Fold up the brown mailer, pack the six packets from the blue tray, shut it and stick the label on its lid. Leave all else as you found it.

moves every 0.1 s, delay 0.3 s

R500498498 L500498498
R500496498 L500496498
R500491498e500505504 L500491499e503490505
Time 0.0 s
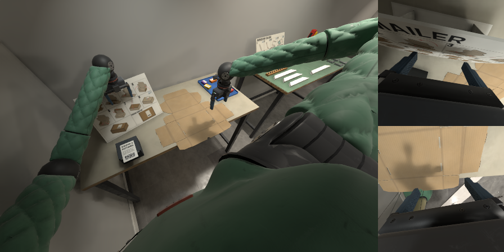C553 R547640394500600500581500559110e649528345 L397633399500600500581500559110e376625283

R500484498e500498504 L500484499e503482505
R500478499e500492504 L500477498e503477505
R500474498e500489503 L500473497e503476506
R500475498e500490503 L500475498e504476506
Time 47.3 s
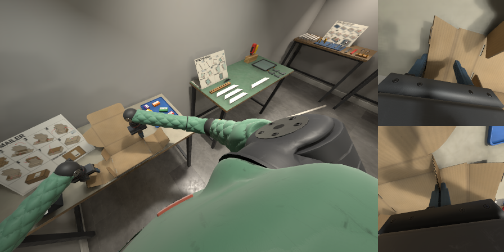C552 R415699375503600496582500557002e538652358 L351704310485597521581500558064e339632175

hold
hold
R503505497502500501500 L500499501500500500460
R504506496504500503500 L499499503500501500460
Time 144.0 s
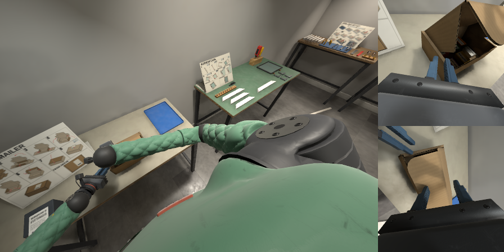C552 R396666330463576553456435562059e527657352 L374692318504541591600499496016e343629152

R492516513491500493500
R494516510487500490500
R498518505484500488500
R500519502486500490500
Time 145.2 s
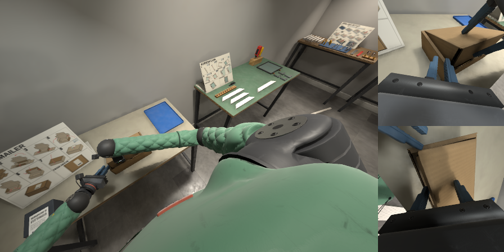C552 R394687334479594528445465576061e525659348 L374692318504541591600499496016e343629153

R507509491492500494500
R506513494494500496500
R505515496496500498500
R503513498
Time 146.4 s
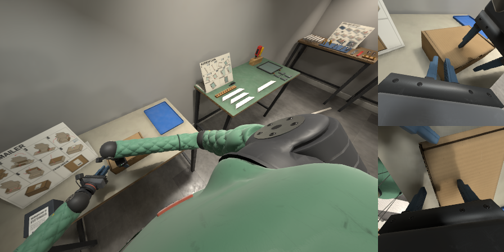C552 R397697329488598517443479579077e526662344 L375692318504541591600499496016e343629153

Le508510500
Le513515497
Le515517497
Le515518497
Le516518497
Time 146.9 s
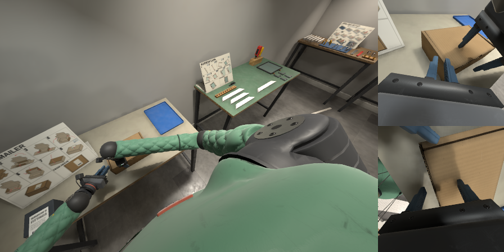C552 R397697329488598517443479579076e526662344 L375693318504541591600499496016e345631151

Le517518497
Le519518498
Le520519498
Le521520498
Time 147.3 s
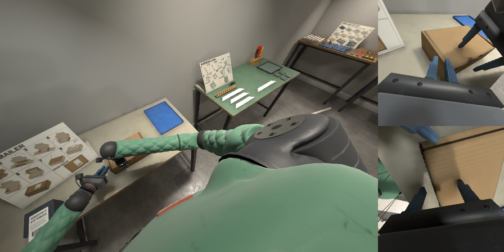C552 R397697329488598517443479579077e526662345 L374692318504541591600499496016e352638148

Le523521499
Le526523499
Le528524500
Le531525501
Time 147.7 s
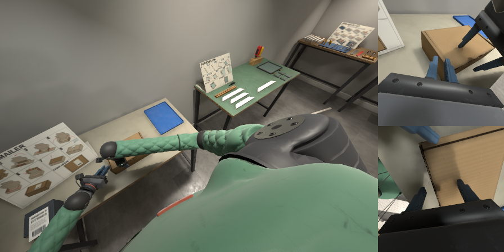C552 R397697329488598517443479579077e526662345 L374692318504541591600499495016e360645145

Le534526502
Le538527503
Le543530505
Le548531508
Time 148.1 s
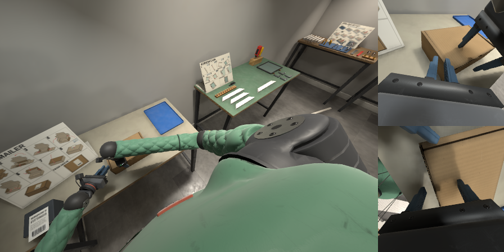C552 R397697329488598517443479579077e526662345 L374692318504541591600499495016e372653143

Le550531511
Le537522510
hold
hold
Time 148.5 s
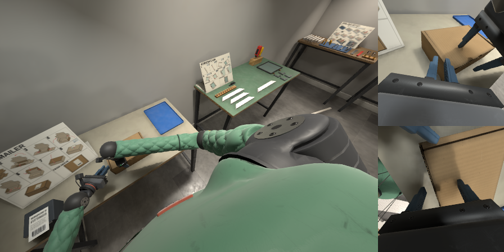C552 R397697329488598517443479579077e525662345 L374692318504541591600500495016e388664143

R501499500 L501504499498499500510
R501493500 L500491497498499501500
R501486500 L499478490498500504500
R502476501499500501500 L490476470498499514500e505490476
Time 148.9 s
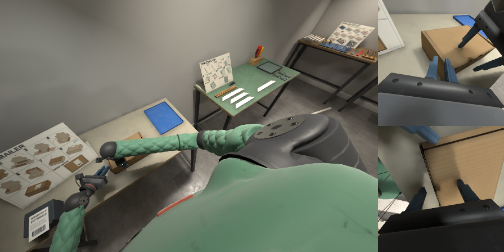C552 R397697329488598517443479579077e525662345 L374692318504541591600500496016e396669144

R504472504498500501500 L482487448497498524500
R509477510496500501500 L478495437496497529500
R511485518494500502500 L476499435496497531500
R513492524493499503500 L475501436497497531500
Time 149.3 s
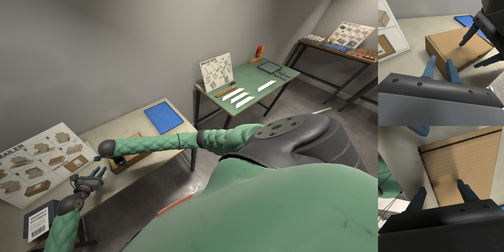C552 R397692329488598516443480580076e526661345 L372686311500543590600508496026e399667137

R513495526493499504500 L475501436497497531500e537480456
R513497526492499504500 L475501436496497532500
R513497525492499503500 L475501434496496532500
R513496524492500503500 L475500434496496532500
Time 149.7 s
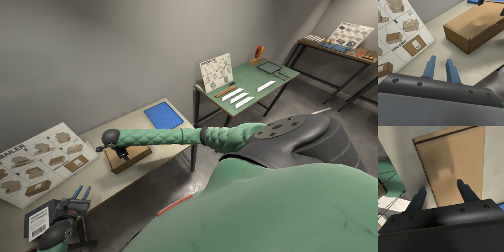C552 R401685336485598508443484581076e531660350 L361685285477542588586550499026e407655115

R513497524492500504500 L475501433496497532500
R514497525492499504500 L475501433497497532500
R513496525492499503500 L474502437497497532500
R512496523493499503500 L473511456497497527500
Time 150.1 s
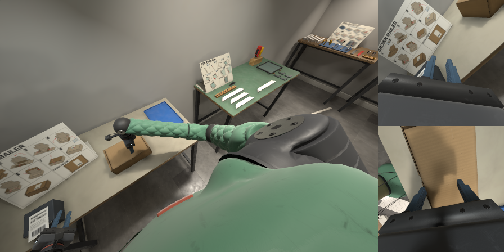C552 R406683347479598497443491582076e540658353 L349685257456531585555584498026e426647098

R511497521494500503500 L472521478498497520500
R508498516495500502500 L477522499500498511500
R505498510496499502500 L485518509
R504498505 L493510508
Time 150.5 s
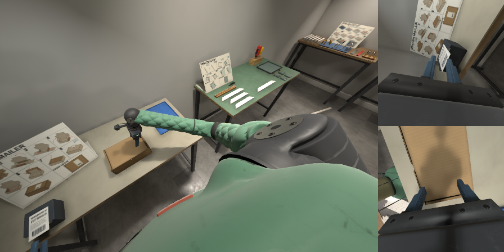C552 R411682358474596485442497581076e547656355 L337687233444512582514599494026e446646095

hold
R503498499
L502498499
hold
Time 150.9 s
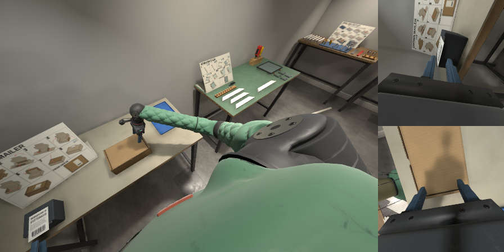C552 R413682362472594480442500581076e551655355 L330695234442507581504600495026e447654103

hold
R500500500
hold
hold
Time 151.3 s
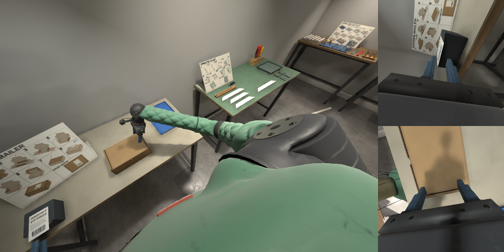C552 R413681363472594480442500581076e551655356 L330695234442507581504600495026e446655104

hold
L494498509
L487498519
L487499519
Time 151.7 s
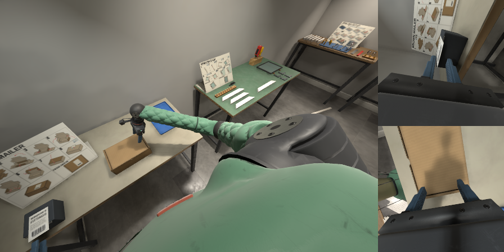C552 R413682362472594480442500581076e551655356 L330695234442507581504600495026e447655104

L491499514
L496498507
hold
hold
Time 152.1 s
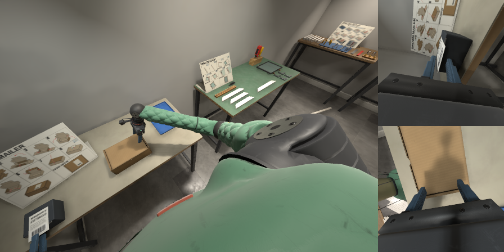C552 R413682363472594480442500581076e551655356 L325695240442507581504600495026e441658108

L502498500
hold
hold
hold
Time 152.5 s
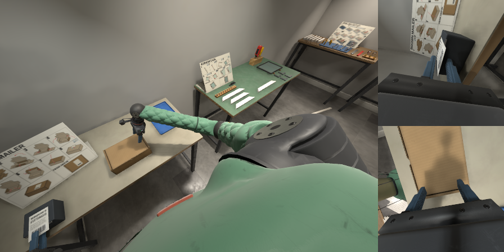C552 R414682362472594480442500581076e551655356 L324695242442507581504600495026e440659109

R501499500
Le500502504
R502499500500500500460 L502498499500500500474
R502499500500499500460
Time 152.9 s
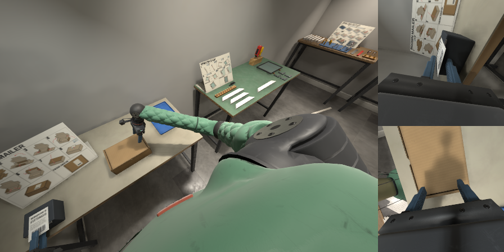C552 R413682362472594480442500581076e551655356 L324695242442507581504600495026e440659109

R502499500500499500460
R502498500
hold
L500500500499500500500
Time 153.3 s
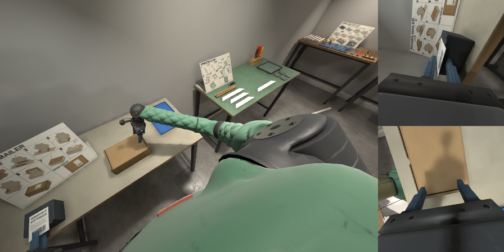C552 R413682363472594480441500581076e551655356 L324696242442507581504600495016e440659109

R501499500500500500460 L501500500
R501499500500500500460 L503499497
R501499500500500500471 L505497493
L510493488
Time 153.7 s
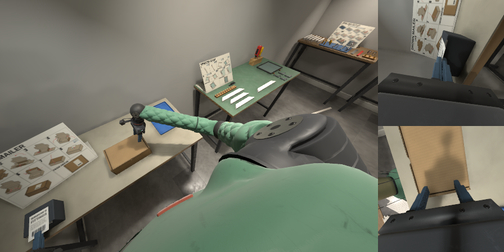C552 R413682363472594480441500581051e551655356 L324695242442506581504600495000e440659109

L514487483
L514468487498500499500
L515453495497500498500
L521460515497500498500
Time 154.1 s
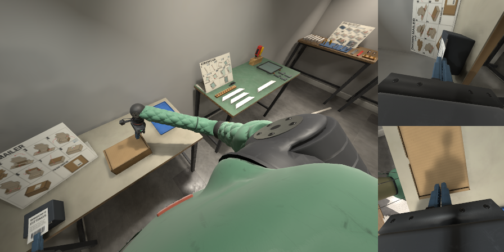C552 R414682362473594479441500581004e551655355 L326694239442507581504600494000e443657106

L530474536498500498500
L535487548
L535494550499500500500
L536496551
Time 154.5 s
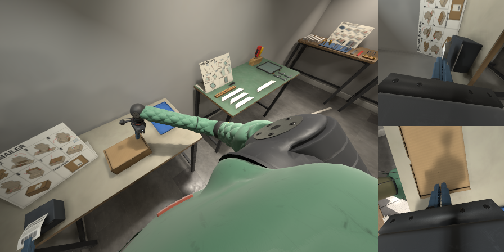C552 R413682363472594480441500581004e551655356 L332679239442512581507599490000e441649098

L536497550500500500500
L536497549500500499500
L536497550
L535497549499500500500
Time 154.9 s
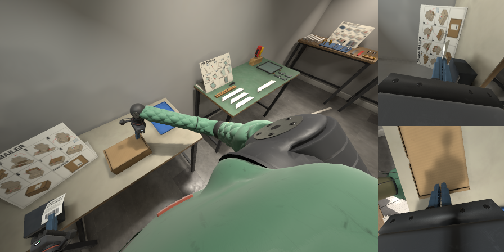C552 R414682363473594480441500581004e551655356 L347676260442514580508599489000e446659109

L535497550499500500500
L536497551
L535498549
L536498550500500499500
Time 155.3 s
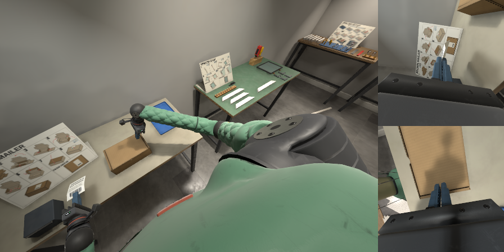C552 R413682363473594480441500581004e551655356 L363675281441515580508599488000e454671126

L534497549499500499500
L535496550
L534498548e520510549
L535498549e504510543
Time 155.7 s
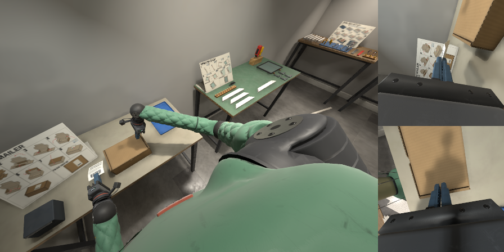C552 R413682362472594479441500581004e550655355 L378675303441515579509599488000e465679146

L533498548499500499500e490510538
L529499544e485509535
L526501539e485507532
L514509525e489505522
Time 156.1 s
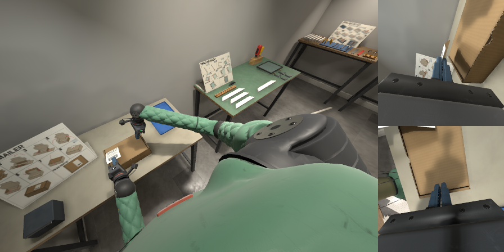C552 R413682362472594479441500581004e550655355 L393674325441516579509599487000e474684166

R500498498 L504514514e487504513
L500510505e488503506
hold
L500500498
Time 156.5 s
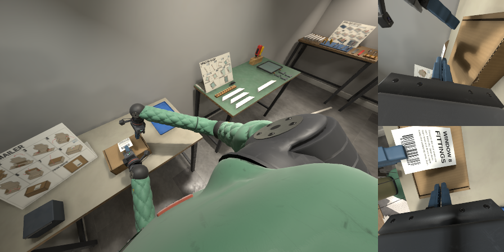C552 R413682362472594479441500581004e550655354 L404676342441517579510598486000e471686178

hold
hold
L500499499
R499498498 L499499498
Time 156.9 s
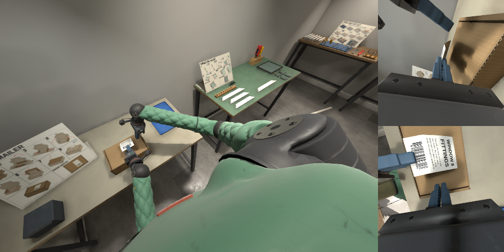C552 R413682362472594480441500581004e550655355 L404678343441517579510598486000e469687179

hold
R499498497
R500498498
hold
